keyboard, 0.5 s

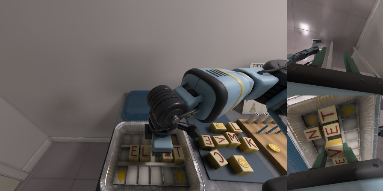R 49 359 158, 0 100 1, -2 1 -100, 45. L -415 295 59, 0 100 1, 1 -1 100, 50. Base. Head -10 38. Camera 454, 0 62 78, 100 0 0

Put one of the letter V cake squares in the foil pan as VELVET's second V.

R> f15 w1 x1
